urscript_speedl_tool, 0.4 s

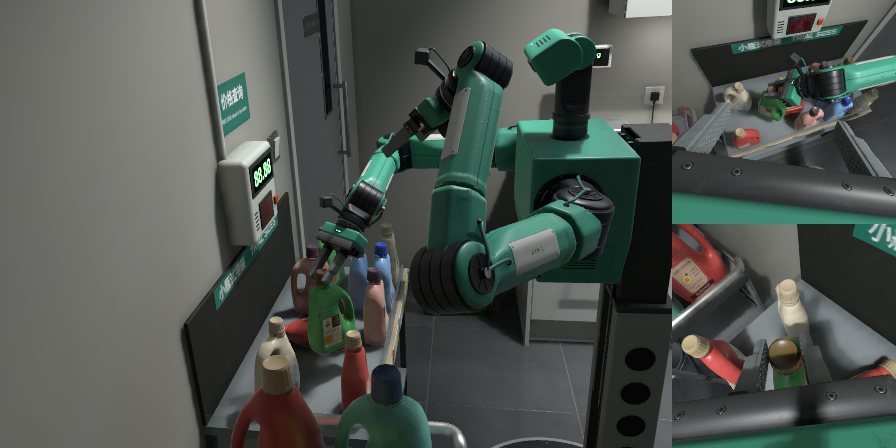R -78 636 1235, -54 66 -52, -68 2 73, 33. L 112 309 1129, -59 67 45, 61 0 79, 110. Base. Camera 1716, -3 38 92, 100 7 0

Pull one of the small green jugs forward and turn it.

speedl(in_tool([-0.088, -0.104, -0.022, 0.78, 0.00, -0.69]), a=5) # right
rq_move(255) # right
speedl(in_tool([0.000, 0.000, 0.000, 0.00, 0.00, 0.00]), a=5) # left
rq_move(0) # left
set_base([0.000, 0.000, 0.000])
